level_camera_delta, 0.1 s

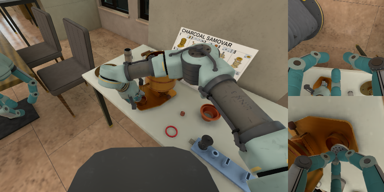R -33 485 440, 34 86 39, -94 26 25, 7, tips 0 -10 146, 10 6 146, -11 6 146. L -312 255 203, 0 100 0, -99 0 12, 29, tips 0 23 146, 19 -11 146, -20 -11 147. Base. Camera 566, 0 74 67, 100 0 0

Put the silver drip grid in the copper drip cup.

R502503503500500500493t500508496i490495494m510495495 L500500500500500500501t500500500i500500500m500500500 B500500500
